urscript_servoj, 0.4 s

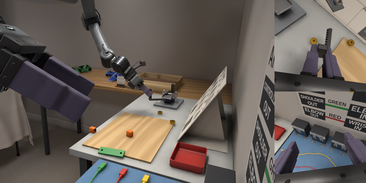R joints -21 117 -55 127 45 -5 -106, 374 -435 1178, 79 27 -55, 38 -92 9, 94. L joints -30 53 -34 110 33 -36 -119, 325 381 939, 68 19 -70, 38 -92 12, 15. Torso joints 735. Base. Camera 506 -677 1263, -22 94 -28, 97 23 3
servoj([-0.3594, 2.0372, -0.9519, 2.2195, 0.7920, -0.0945, -1.8529]) # right
rq_move(0) # right
servoj([-0.5258, 0.9266, -0.5934, 1.9278, 0.5845, -0.6262, -2.0713]) # left
rq_move(215) # left
set_torso([0.735])
set_base([0.000, 0.000, 0.0000])

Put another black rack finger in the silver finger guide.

servoj([-0.4973, 0.8425, -0.4911, 1.8870, 0.6111, -0.7599, -1.9606]) # left
rq_move(255) # left
